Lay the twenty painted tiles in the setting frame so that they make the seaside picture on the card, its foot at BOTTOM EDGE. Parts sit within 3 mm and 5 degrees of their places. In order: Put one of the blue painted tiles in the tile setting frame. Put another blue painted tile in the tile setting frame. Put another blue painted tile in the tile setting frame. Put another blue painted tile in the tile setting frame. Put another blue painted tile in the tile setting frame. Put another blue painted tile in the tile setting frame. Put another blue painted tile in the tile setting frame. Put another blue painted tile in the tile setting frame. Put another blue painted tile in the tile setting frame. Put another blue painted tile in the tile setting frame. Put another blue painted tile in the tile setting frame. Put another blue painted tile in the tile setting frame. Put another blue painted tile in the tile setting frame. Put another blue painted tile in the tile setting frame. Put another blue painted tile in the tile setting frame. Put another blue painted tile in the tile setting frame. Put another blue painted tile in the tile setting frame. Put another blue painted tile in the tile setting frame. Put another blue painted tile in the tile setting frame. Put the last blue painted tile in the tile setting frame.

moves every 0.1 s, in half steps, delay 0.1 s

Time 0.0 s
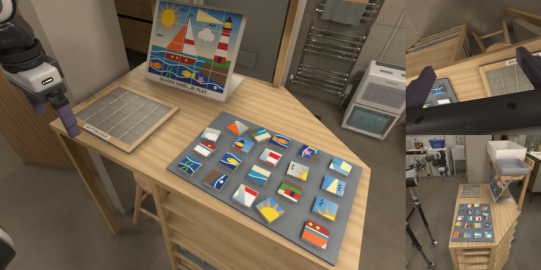C544 R422582346499600500419499559110e349551303

hold
B505499504
B518496513
B534493525
B545491533
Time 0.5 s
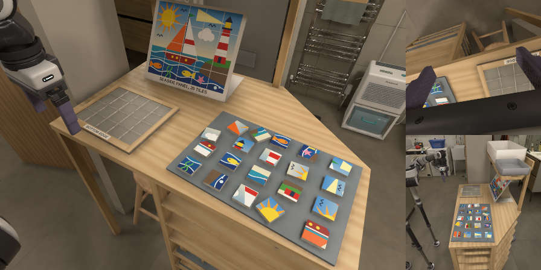C544 R422581351499600500417499556110e351551306

B545492533
B534494525
B516497512
hold
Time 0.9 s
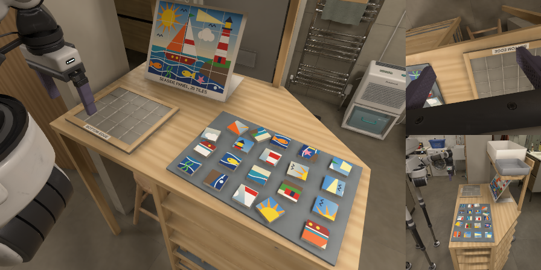C544 R424582363499600500413499550110e355551313

hold
hold
hold
hold
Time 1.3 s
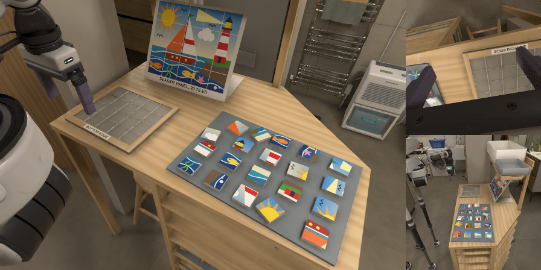C544 R424582362499600500414499550110e355551312

hold
R518498502500500500460e508472509
R544500505500502500460e514448521
R577512509500504500460e527448554
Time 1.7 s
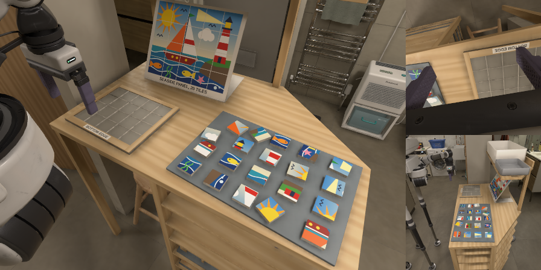C544 R427582363499600500414499551110e356546314

R601528512500506500500e540466588
R617544515500506500460e552482610
R619552516501506498463e562488611
R619558516501506498500
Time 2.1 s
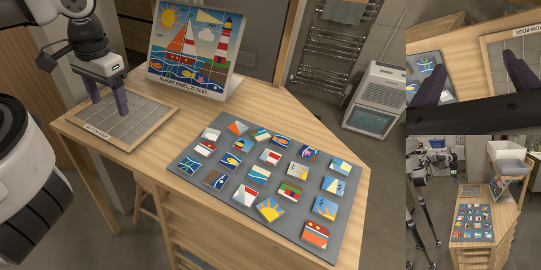C544 R449589366499600500416499554063e366541334

R617562515501508498500
R615570515501508498500
R615574515501506498500
R612576516501506498500
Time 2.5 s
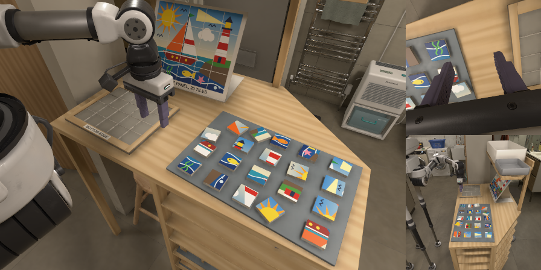C544 R472603369499600500419500558055e383543355

R610578515501506498500
R598576514501506498500
R584570512500506500500
R558556508
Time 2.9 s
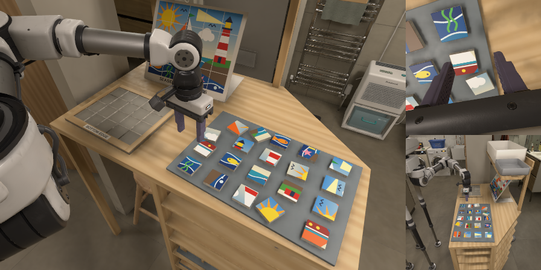C544 R492617372499600500421500561055e403549369

R536542505
R516522503
hold
hold
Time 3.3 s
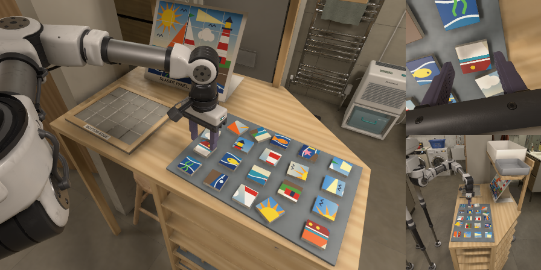C544 R497623372499600500421500562055e408552371

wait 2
R503512505501502498500
R506524508
R505534506
R502532501
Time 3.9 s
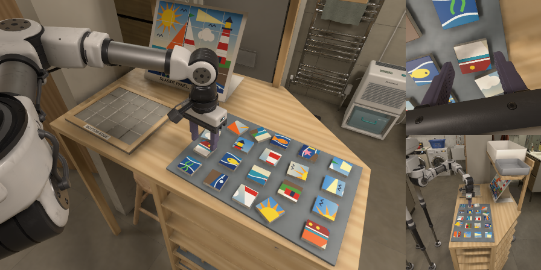C544 R497626374500600500422500563055e408555372

R500522500
R500510500
hold
R500502500
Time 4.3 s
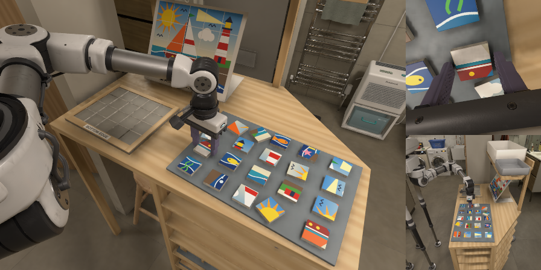C544 R497630373500600500422500563055e408556372

R500500500500500500489
hold
hold
hold
hold
